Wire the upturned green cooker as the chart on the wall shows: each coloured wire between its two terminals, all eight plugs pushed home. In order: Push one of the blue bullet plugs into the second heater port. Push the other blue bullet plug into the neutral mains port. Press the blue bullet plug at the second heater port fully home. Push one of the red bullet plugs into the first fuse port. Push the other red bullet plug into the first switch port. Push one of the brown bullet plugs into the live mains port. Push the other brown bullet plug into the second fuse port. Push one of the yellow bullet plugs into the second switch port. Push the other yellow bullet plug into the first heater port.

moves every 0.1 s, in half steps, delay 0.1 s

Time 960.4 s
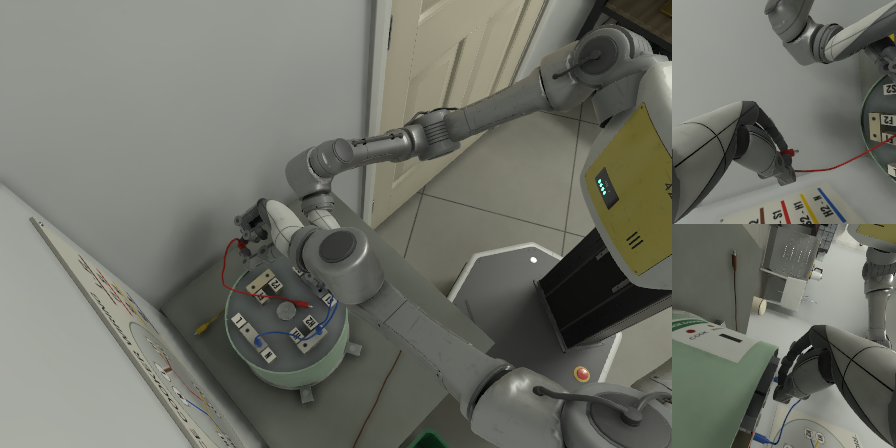C564 R490724324460536415590497457000t519545620i520556621m507547570r489546563e556730419 L460678326420559489514500401000t518462622i519439624m507452572r489454564e564623248

Rt499497501i501502501m500500497r500501497 Lt499496499
Rt499494502i498505502m500500511r501498510 Lt499496498
Rt500498502i499502502 Lt499496498
Rr500498509 Lt499496499
Ri499498500 Lt499497499
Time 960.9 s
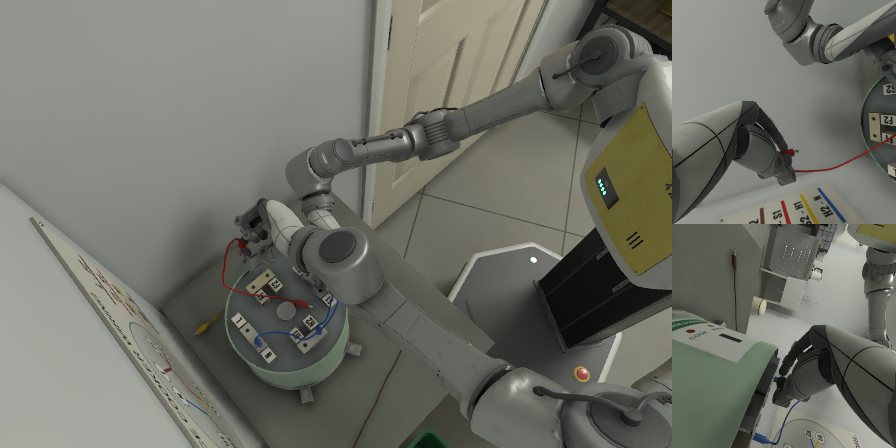C564 R490724324460536415590497457000t518541623i521559624m507547580r490544571e556730419 L460678326420559489514500401000t518462622i519439624m507452572r489454564e564623248

Ri499500500 Lt499497499
Rt500499500i499502500 Lt499496499
Rt499492500i499510501 Lt499496499
Rt497484500i498517500 Lt499496499
Rt497483500i498517500 Lt499496499
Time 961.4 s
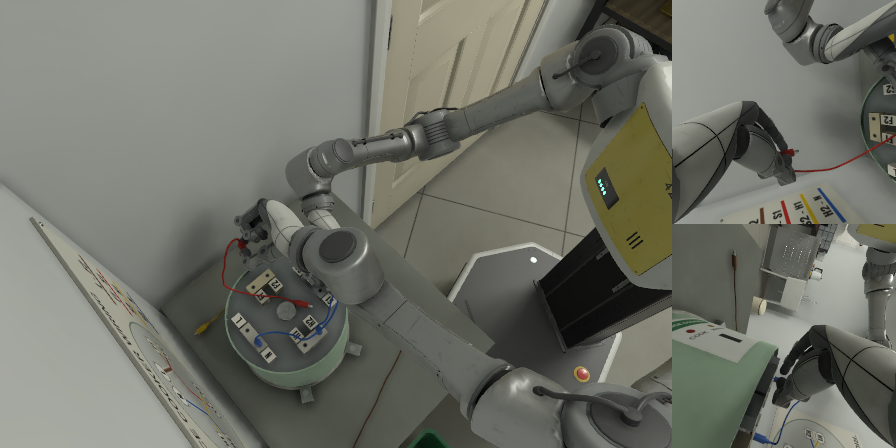C564 R490724324460536415590497457007t517534623i519568624m507547580r489543571e556730419 L460678326420559489514500401000t518462622i519439624m507452572r489454564e564623248

Ri498510499 Lt499496499
Rt499496499 Lt499496498
Lt499496498
Lt499496499
Lt499497499
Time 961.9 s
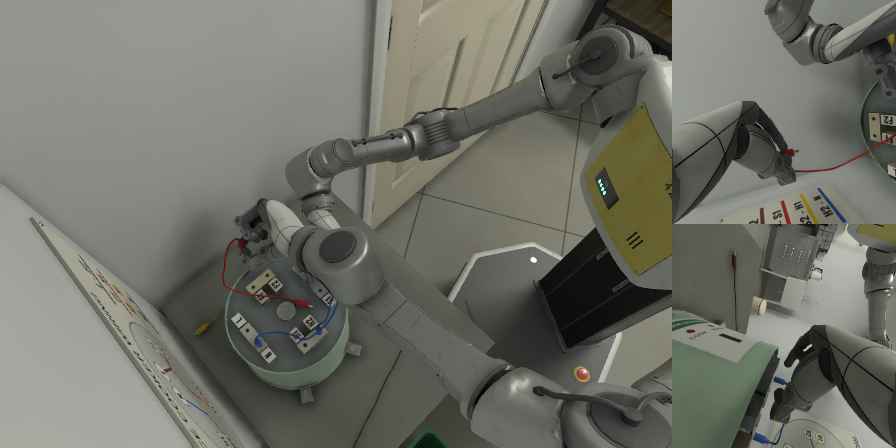C564 R490724324460536415590497457022t515524622i517578623m507547580r489543571e556730419 L460678326420559489514500401000t518462622i519439624m507452572r489454564e564623248

Lt499496499
R507492509500502500500 L503488499500504500500t499496499
R519482524503504499500 L503468497500510500500t499496499
R537470545505508498500 L507442498499518502500t499496499
R555460565505510498500 L511420498501526503500t499496499
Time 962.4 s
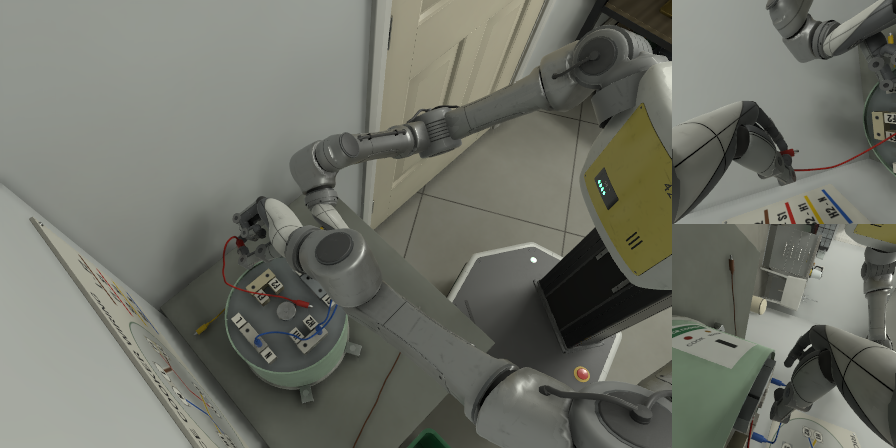C564 R495720331457539418588497452022t515524622i517578623m507547580r489543571e559732424 L461670326419558497504500400000t518462622i519439624m507452572r489454564e566618249

R566456577507512498500 L516410497501532503500t499496498
R568458578508512496500 L518408496499532502500t499495498i501505498
R564456576506512494500 L526410499499532502500t499494498m500500499r500500499
R558450576506512494500 L536414500500532500500t499494498i501506498m500500497r500500498
R526442558508512496500 L545420499500532500500t499493497i501507497r500499498
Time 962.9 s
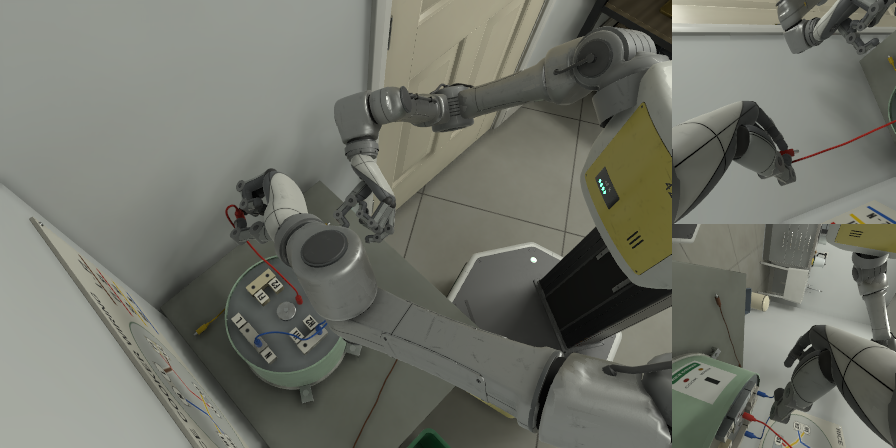C564 R511707353448546428581498441022t515524622i517578623m507547580r489543571e570733444 L468645327420557522474500403000t518461622i519439624m507452570r489454562e575601252

R476434525508512496500e457460508 L553424500501532503500t499492497i501508496m500499498r500499498
R442438496508510496500 L552432498501532503500t499492497m500499499
R433452478508510496500 L544440497500528500500t499493497
R444462480505510498500 L534448500500522500500t499493498
R467466492503508499500 L525458503500516500500t499493498m500500499
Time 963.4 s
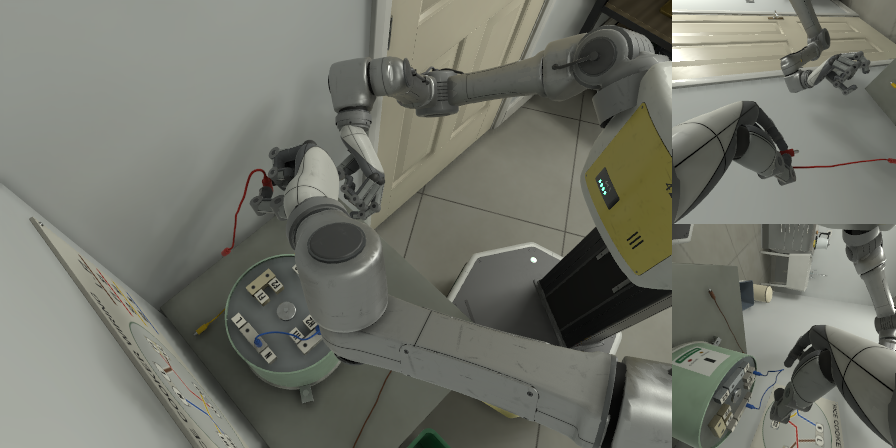C564 R496694352444552436575499434022t515524622i517578623m507547580r489543571e556721442 L479629328427555541451500413000t518461622i519440624m507451568r489453561e581595251

R487474502 L516472504500510500500t499493498
R497488503502502501500 Lt499494497i501506497
L504498499t499496498i501503498
Lt499497499i501503499m499501502r500501501
Lt499497499m499501503r500501502
